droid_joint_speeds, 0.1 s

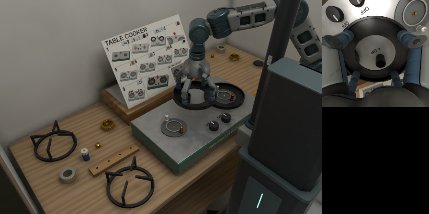R joints -40 -95 30 82 0 67 30, -126 418 165, 0 0 -100, -26 97 0, 133, tips 0 -77 159, 76 0 159, 0 76 159, -76 0 159. Torso joints 585. Base. Camera -794 -192 832, 48 60 -64, 77 -64 -2

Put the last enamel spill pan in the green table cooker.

[-0.63, 0.13, 0.24, -0.40, 0.00, 0.16, 0.50, 0.00, 0.000, 0.000, 0.000, 0.000, 0.000, 0.000, 0.000, 0.000, 0.000, 0.000, 0.000, 0.000, 0.000, 0.000, 0.000, 0.00]
